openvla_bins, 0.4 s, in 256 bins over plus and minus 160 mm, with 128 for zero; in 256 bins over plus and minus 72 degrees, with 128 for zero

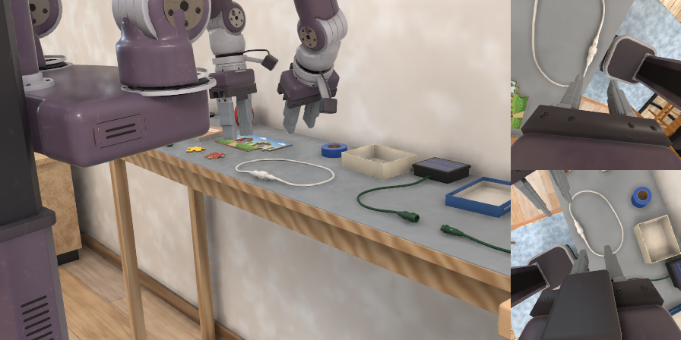R 82 -91 1257, -12 62 77, 89 -27 35, 32. L -35 -78 1359, 11 98 16, -58 19 -79, 46. Base. Camera 413, -6 -96 -29

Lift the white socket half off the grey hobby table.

119 129 140 123 97 129 87 141 137 127 124 145 120 124 128 128 128
